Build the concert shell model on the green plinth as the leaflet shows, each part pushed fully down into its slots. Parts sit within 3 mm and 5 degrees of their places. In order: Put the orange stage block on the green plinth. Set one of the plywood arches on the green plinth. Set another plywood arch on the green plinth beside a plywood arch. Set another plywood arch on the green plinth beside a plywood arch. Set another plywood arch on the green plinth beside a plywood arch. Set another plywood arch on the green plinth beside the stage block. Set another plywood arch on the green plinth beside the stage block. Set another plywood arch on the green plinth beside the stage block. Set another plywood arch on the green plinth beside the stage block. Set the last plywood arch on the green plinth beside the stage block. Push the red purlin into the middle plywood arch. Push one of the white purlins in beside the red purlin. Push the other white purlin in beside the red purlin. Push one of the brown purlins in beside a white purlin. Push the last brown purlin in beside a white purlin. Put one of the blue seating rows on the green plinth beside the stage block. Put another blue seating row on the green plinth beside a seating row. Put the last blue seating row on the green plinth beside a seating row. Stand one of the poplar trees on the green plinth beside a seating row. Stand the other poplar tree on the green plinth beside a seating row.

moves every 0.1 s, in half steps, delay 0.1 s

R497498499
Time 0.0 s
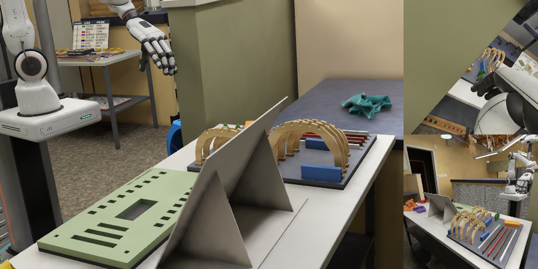C517 R450577726501600500576499435136t521485675i530648677m506649678r482650673l460647646e331472715

Ri499500500m500497500
Ri497500500m500473498r500485502l500497502
R499500498i494500500m501438479r501441491l502469509
Ri493500499m502424446r502417458l509424494
Rm503447440r503431425l510415454
Rm502478458r502470436l506447436
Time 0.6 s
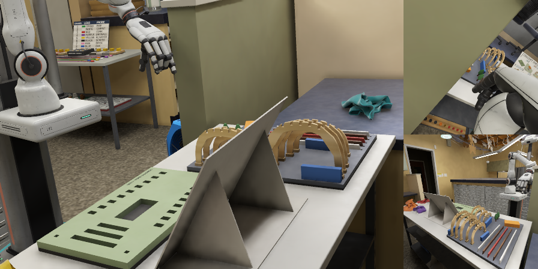C517 R450577726500600500576499435103t521484675i523645677m507572638r484572645l467586649e331472715

Rm501496485l501487452
Rm500499491r501500492l500501482
Ri500501500r501500497l501502492
R500492492t500506501i500496500m500500495
R504484480500498500500t500511501i500490500
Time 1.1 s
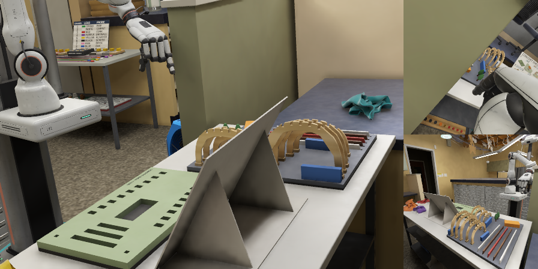C517 R451577726500600499576499435097t521485675i522643678m509562607r486557595l470555587e331472715

R512486458500494500500t500513501i500488500
R521500435502492499500t500513500i500489500
R531512417501490497500t499512500i499488500
R537520411499488498500t500512500i500488500
R543524411499488498500t500513500i500489500
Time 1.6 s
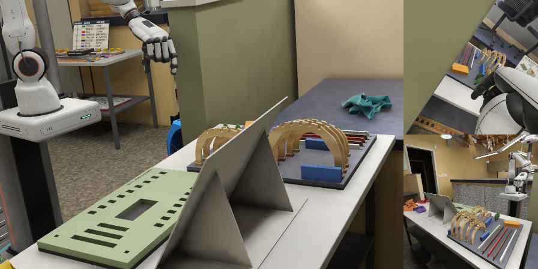C517 R456577710500600500581500441067t521505677i521623678m509562605r486557594l470556585e333472717

R547528416499488496500t500512500i500490500
R553532421497488497500t500511500i500495500
R560534425497488497500t500503500i500496500
R567534433499488496500t500503500
R569536440499488496500t500501500i500496500l500500499
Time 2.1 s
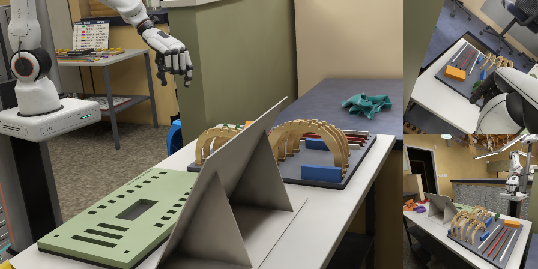C517 R472586688499600500588501452046t521520677i522612678m509562605r486557594l470556585e353473714

R574538448498486494500t500508499i500491499m500500497r500501497l500500497
R582538453498486494500t500502500i500498500m500499500r499500500l500500499
R585538463499486496500i500503500m500500501l500500501
R586538473499486496500t500497500r500500502
R590540480499488496500
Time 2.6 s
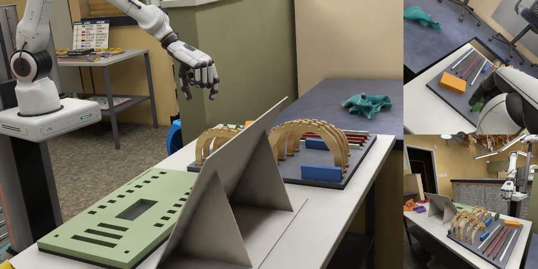C517 R494597676500600500593500464041t521523676i522609678m509562605r486557594l469556584e377482706

R591538488498488494500t500499500
R591540497498488494500
R589540503501488496500
R587540508501488496500
R581540512498490494500
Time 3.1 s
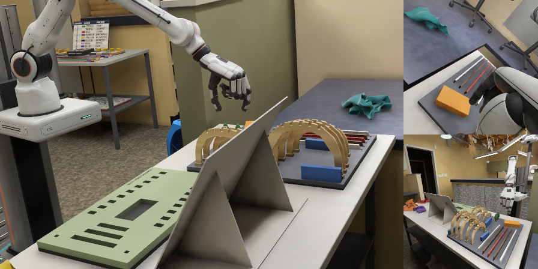C517 R519609673500600500597500476044t521522676i522611678m509562606r486557594l469556585e399499700

R563538514498492494500
R541532510501492496500
R519520507
R506506505
hold
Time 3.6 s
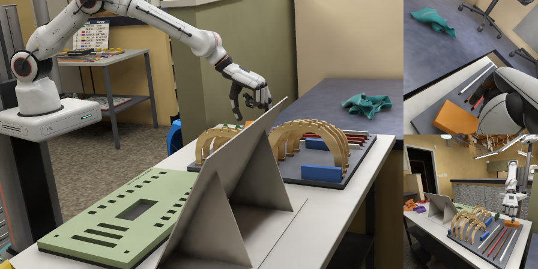C517 R532617675501600500598499482044t521522676i522611678m509562606r486557594l469556585e407509699

hold
hold
hold
hold
R496496501
hold
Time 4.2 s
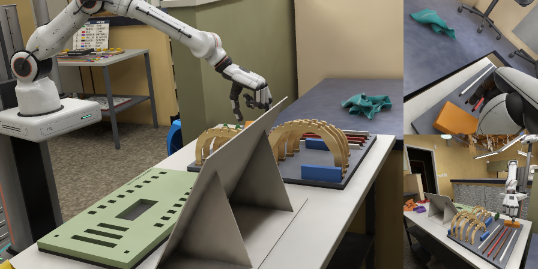C517 R532617676502600500598498482044t521522676i522611678m509562606r486557594l469556585e407508699

hold
hold
R495508504499500498500
R494520508
R494528508499502498500
R497528503
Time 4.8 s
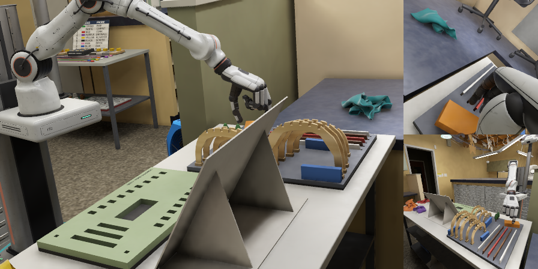C517 R532620677503600499598497482044t521522676i522611678m509562606r486557594l469556585e407509700

R496524499497500499500
R497516499
R498506501
hold
hold
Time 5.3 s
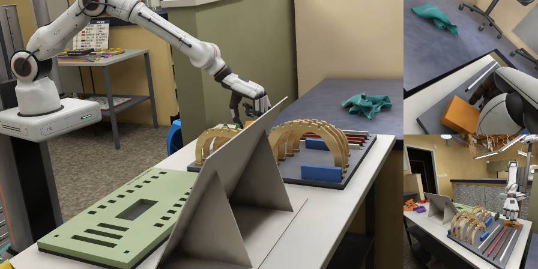C517 R532625677503600498598496482044t521522676i522611678m509562606r486557594l469556585e409511700

Rt500504500i500497500
Rt500506500i500495500
Rt500506500
Rt500505500i500495500
Rt500504500i500495500
Rt500504500i500495500
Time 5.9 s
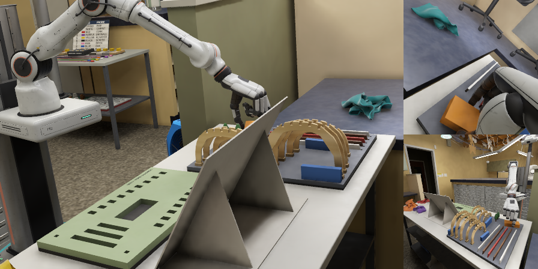C517 R532625677503600498598496482034t522528677i522605678m509562606r486557594l469556585e408511700

Rt499500500i500499500
Rt500507499i500493499m500500498r500500498l501500498
Rt501514497i501486497m500499495r500500496l501501496
Rt502519496i502481496r500500496
Rm500500495r500500496l501501496
Rt502519496i502481496m500500495r500500496l501501497
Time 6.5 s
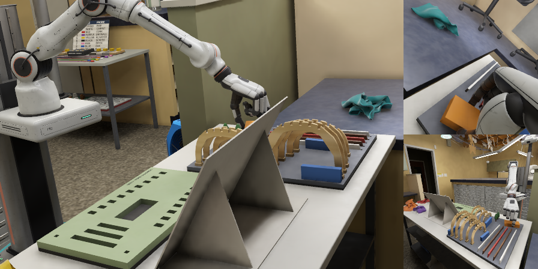C517 R532625677503600498598496482030t522531676i522602678m509561600r486557590l470557580e409511700

R497494499r500500496l501501497
R497484499t501518497m500500496r500501496l500501497
R496470499m500500496r500501496l500500497
R492446496500502500500m500500496r499501496l500501497
R486424490500504500500m500501496r499501496l500501497
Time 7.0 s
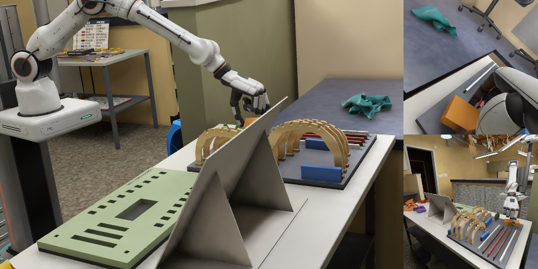C517 R531619677504600498598496481030t522531676i522602678m509561593r486558583l470558575e406507700

R471414474500504500500
R453420458500506500500t501519496m500502498r500502498l500501498
R440432441500506500500
R433446433500506500500
R429462426500506500500m500501499r499502499
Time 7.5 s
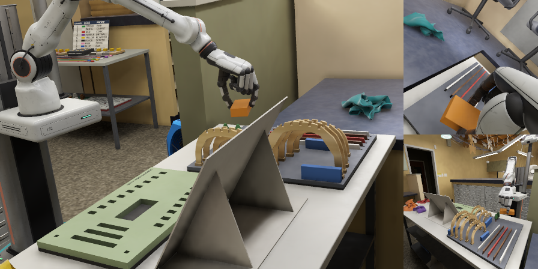C517 R518600664505600497597494476031t522531676i522602678m509564590r486560580l469560572e393494698

R425472423499506503500
R426482418499506503500
R428488418501506502500
R429492415501506502500
R429496413498506501500
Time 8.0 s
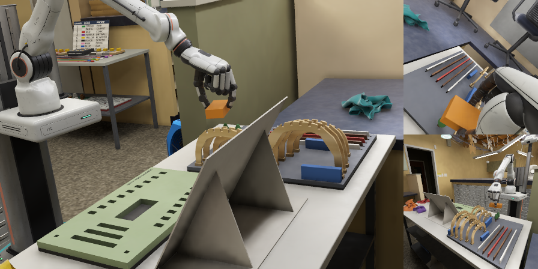C517 R499596642505600497595494470031t522531676i522602678m509565589r485561579l469560572e381487693

R431500413498506501500
R435502412498506501500
R438504410498506501500
R438506410498506501500
R440510410498508501500
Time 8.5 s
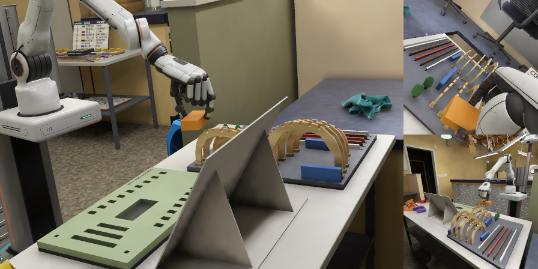C517 R481597618505600495593494465031t522531676i522602678m509565589r485561579l469560572e375487686

R442510407498508501500
R443510407498506501500
R445512406498506501500
R452512406498506501500
R452514406498508501500
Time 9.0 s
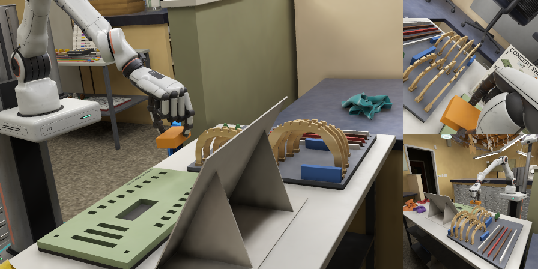C517 R467601592504600495591494459031t522531676i522602678m509565589r485561579l469560572e372491674

R453514404497508499500
R455516405497506499500
R459518404496506499500
R461522401496506499500
R464524404497508499500
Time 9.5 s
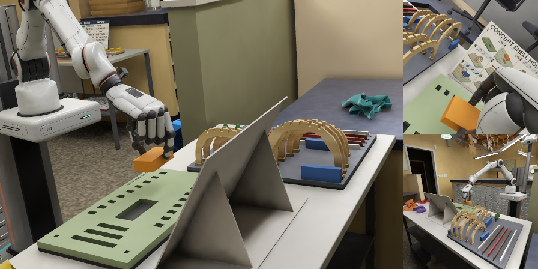C517 R455606564504600493589493454031t522531676i522602678m509565589r485561579l469560572e371501660

R464528404497508499500
R468536412496506499500
R475542422496506499500
R486540448
R492534473496504499500
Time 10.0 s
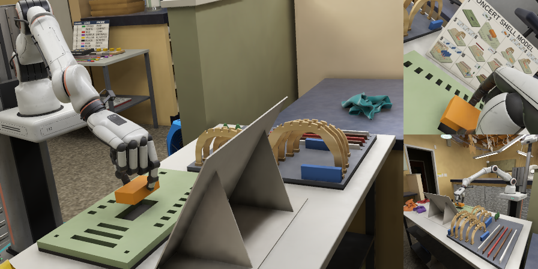C517 R446617542504600493586493450031t522531676i522602678m509565589r485561579l469560572e371518646

R498518492
hold
hold
hold
R501498502
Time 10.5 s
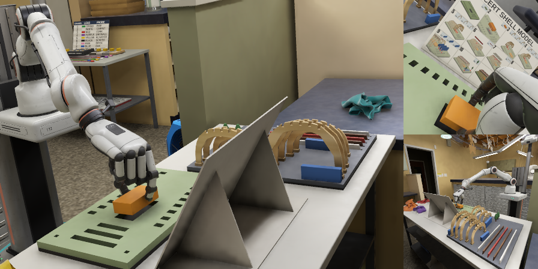C517 R446620541504600491585492449031t522531676i522602678m509565589r485561579l469560572e371519646

hold
R499500504
R498502507498500501500
R497504509
R496504508498500501500
R497504505498498501500
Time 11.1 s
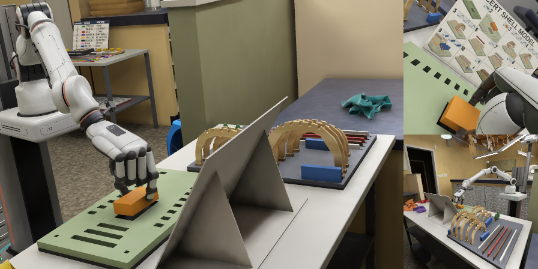C517 R446621542503599490585492449031t522531676i522602678m509565589r485561579l469560572e371518646

R499504503
R499502503
R499502503
R501500504
R502500506501500497500
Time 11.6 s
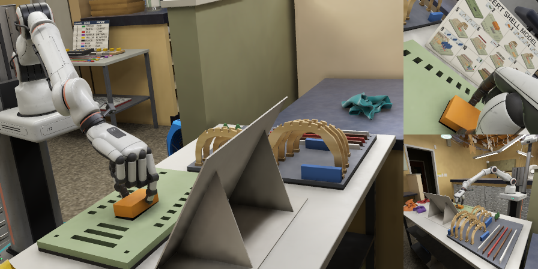C517 R446622542503599490586492449031t522531676i522602678m509565589r485561579l469560572e371519646

R499500503505500496500
R496500499509500495500
R494500500
R492500502
R494502502
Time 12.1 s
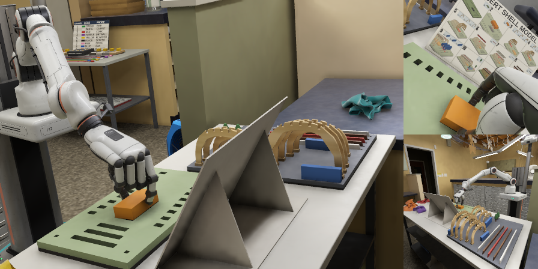C517 R445623542506600494586492449031t521531676i521602678m509565589r485561579l469560572e370520645

R498504501503502501500
R502506499504500505500
R504508501502500506500
R504506501502500506500
R502502499
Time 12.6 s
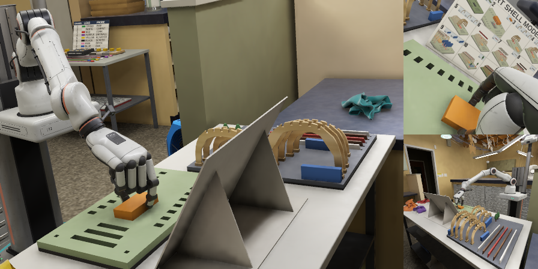C517 R446625542502600496586496448031t522531676i521602678m509565589r485561579l469560572e372524644

R500500500501500502500
hold
R501498502
hold
Rt500513498i502487498
Rt500504499i500496499
Rt500499500i500501500
Rt500499500i500501500
Rt500499500i500502500
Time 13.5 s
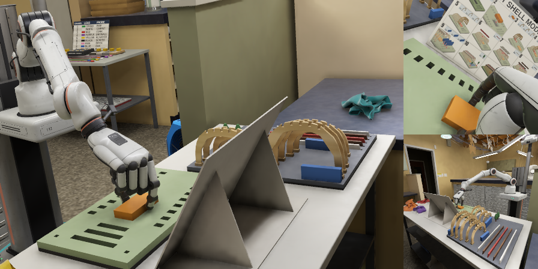C517 R446625542501600497586497448034t521529676i521604678m509565589r485561579l469560572e372525644

Rt500498500i500502500
Rt500495500i500505500m500499503r500499502l500499502
Rt500495500i500503500m500498509r501496505l501497504
Rt500495500i500502500m500497511r500497509l501497508
Rm500499510r500500506l501499504
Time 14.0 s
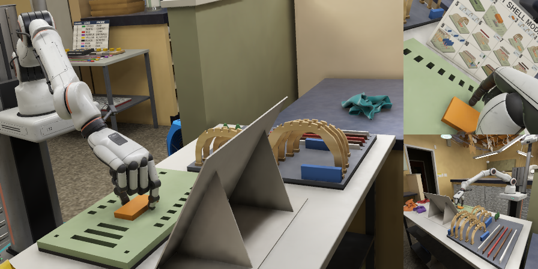C517 R446625542501600497586497448040t521525676i521608678m509563595r486558583l469557575e372524644

Rm500500507r500500504l500500502
Rr500500503l500500502
R499496503m500500503
R499488503r500500503l501500502
R501478502t500501500r500500503l501500502
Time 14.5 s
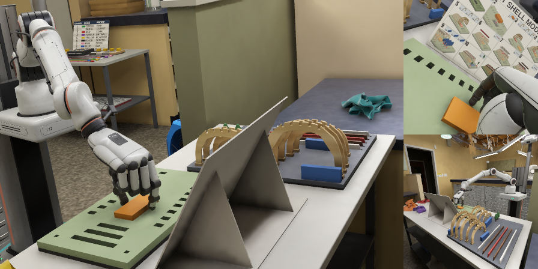C517 R446625542501600497586497448041t521522676i521608678m509562605r486558590l469556581e372524644

R501472502l501500502
R499474503t500502500r500499502l500500502
Rl500499502
R498494501
Rl501499501
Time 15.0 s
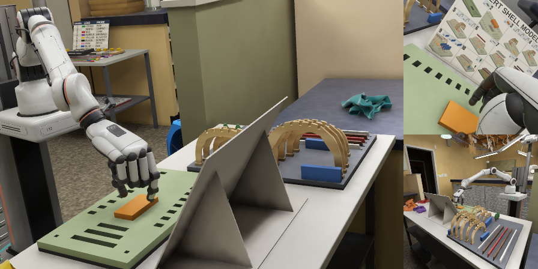C517 R446620542501600497586497448040t522524676i521608678m509562605r486557594l469556584e372522645

hold
R499496504
R499482511500506500500
R501468523500512500500
R502458546498522501500
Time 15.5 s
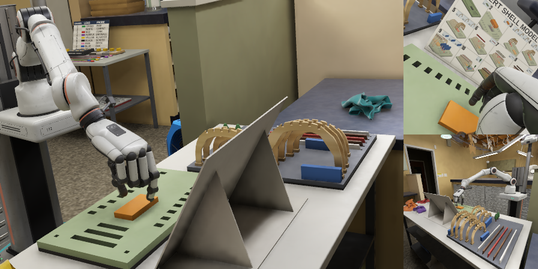C517 R446618543501600497584497446040t522524676i521608678m509562605r486557594l470555585e371517647

R502458566500530500500
R504460574500532500500
R503466570499530503500
R503472564499526503500
R502476560501522502500
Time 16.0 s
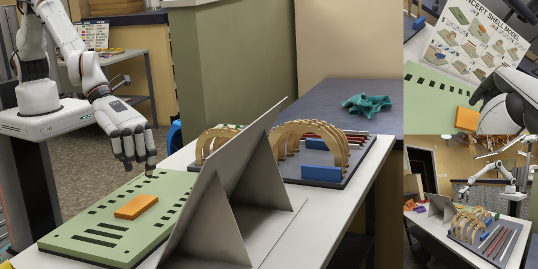C517 R447608560502600495566495425040t521524676i521608678m509562605r486557594l470555585e371497664

R500480554501522502500
R500480552501522502500
R502478554501522502500
R503478558501524502500
R503478562501524502500
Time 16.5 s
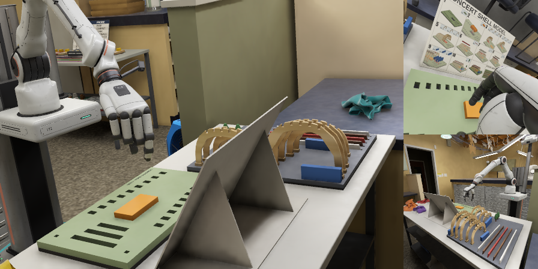C517 R448602575502600495548495412040t521524676i521608678m509562605r486557594l470555585e370488677

R502476573501528502500
R502472581499534503500
R504470585499536503500
R504470587499538503500
R503472589501538504500
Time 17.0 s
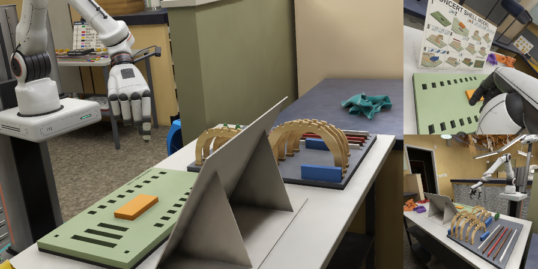C517 R449595596501600493519493402040t521524676i521608678m509562605r486557594l470555585e368481692

R503472589501536504500
R503472589501536502500
R503472589501536502500
R503474589503538503500
R505476591503538503500
